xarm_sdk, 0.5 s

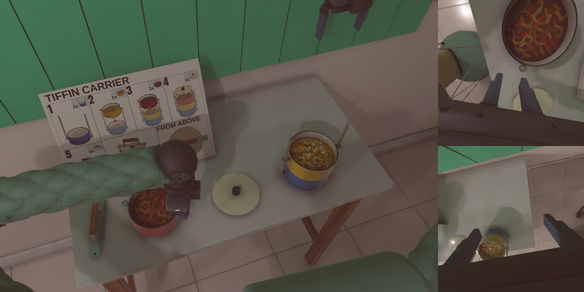R 731 -449 317, 0 0 -100, 0 -100 0, 110. L 463 90 116, 0 -1 -100, 92 -40 1, 30. Camera 67 155 918, 55 -21 -81, -35 -94 1
right.set_servo_cartesian([730.7, -449.1, 316.5, -179.9, 0.1, 0.1])
right.set_gripper_position(850)
left.set_servo_cartesian([462.9, 90.5, 116.3, 179.6, 0.3, 66.4])
left.set_gripper_position(233)

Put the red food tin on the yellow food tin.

right.set_servo_cartesian([730.5, -449.2, 316.7, -180.0, 0.1, 0.0])
left.set_servo_cartesian([467.4, 182.3, 98.7, 179.7, -0.1, 62.9])
